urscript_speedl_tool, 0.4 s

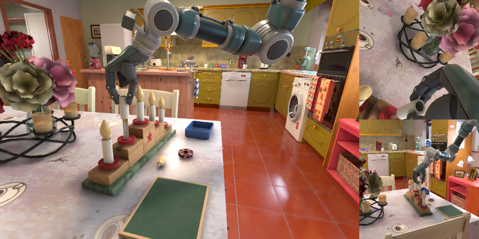R -149 99 493, 0 100 -1, -95 0 32, 15, tips 15 28 124, 24 59 125, 6 58 126, -10 43 56, -22 42 51. Base. Camera 297, 1 30 95, 100 -2 0

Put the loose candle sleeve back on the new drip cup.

speedl(in_tool([-0.001, 0.000, 0.007, 0.00, 0.00, 0.00]), a=5)
rq_move(254)
set_thumb([0.000, 0.000, 0.000])
set_index([0.000, 0.000, 0.000])
set_middle([0.000, 0.000, 0.000])
set_ring([0.000, 0.000, 0.000])
set_little([0.000, 0.000, 0.000])
set_base([0.000, 0.000, 0.000])
